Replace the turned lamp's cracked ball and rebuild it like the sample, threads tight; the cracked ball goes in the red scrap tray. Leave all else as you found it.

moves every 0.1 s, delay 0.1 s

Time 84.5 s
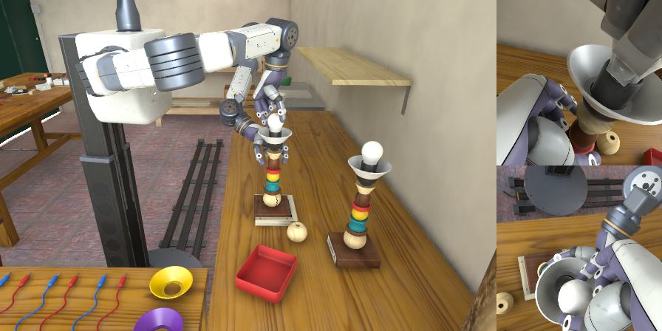C526 R521570463543586474426550545025t515519624i515574625m506545565r490542557l478541552e467523408 L521601464514557419401500483032t515486624i515421625m506456574r490460566l478461560e506527562

R499500496500442500500t499508499i501493499e497503496
R500500496499448500500e497503496
R500500497499459500500
R500500498500471500500t499509499i501491499m500500499
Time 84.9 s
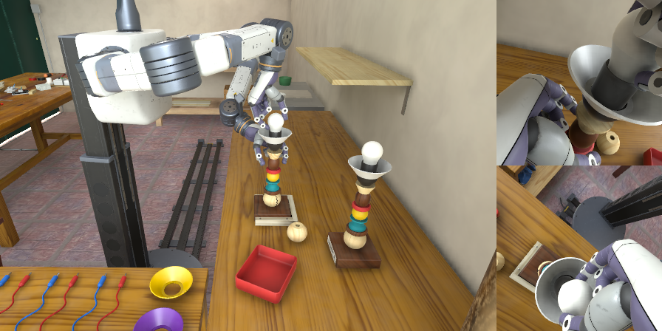C526 R521569463550586509415550485025t516519624i515573625m506545565r490543557l478541552e466525406 L521601464514557419401500483032t515486624i515421625m506456574r490460566l478461560e506527562

R500500500500485500500t499510498r500500499l500500499
Rt499512498i501490498m500500498
Rt499514498i501488498r500501499
Rt499515497i502487497
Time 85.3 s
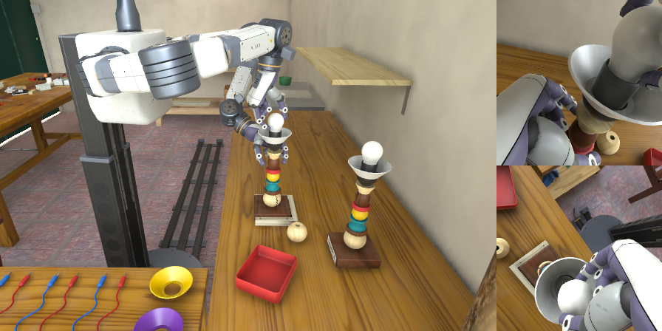C526 R521569463548586515418550474024t516519624i515573625m506545563r490543556l478541551e466525406 L521601464514557419402500483032t515486624i515421625m506456574r490460566l478461560e506527562

Rt499516497i502486497
R499500501500502500500t500508499i501493499
R499500501500506500500t500499500i499500500r500499500
R499500502500515500500t500498500i499502500
R500500503500527500500t500496500i500504500
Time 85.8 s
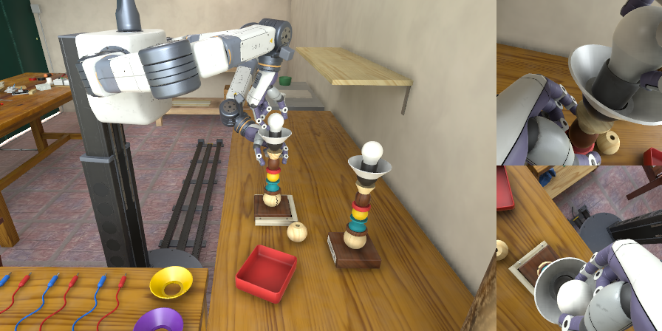C526 R521570463549586511415550482027t516517625i515574625m506545563r490542556l478541551e466525406 L521601464514557419401500483032t515486624i515421625m506456574r490460566l478461560e506527562

R500500503500541500500i500505500e503496504
R501500504500553500500
R502500505500560500500m500499503r500499502l500500501e504494506
R502500505500562500500m500499505l501498502e503494505
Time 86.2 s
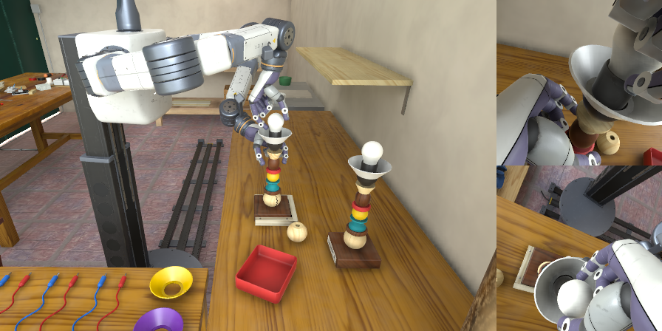C526 R521570464545586477423550539032t516515625i515579625m506544564r490542557l478541551e468524409 L521601464514557419401500483032t515486624i515421625m506456574r490460566l478461560e506527562

R503500503500563500500m500500506r500499506l501498505e501491504
R504500503501563500500t499500500m500500506r500499505l500500504
R505500502501563500500m500500506l500500503
R505500501500562500500r500500502l500500502e497493499
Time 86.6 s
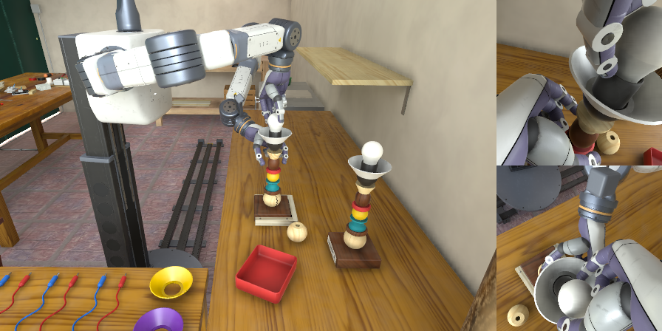C526 R521570464510587451482550585032t515514625i515579625m506544572r490541563l478540556e468521410 L521601464514557419401500483032t515486624i515421625m506456574r490460566l478461560e506527562

R505500499500563500500r500500502e495490498
R505499499500563500500m500500501r500500502l500500502e494490497
R504500498500563500500r500500502e493491496
R504500496500563500500l501500501
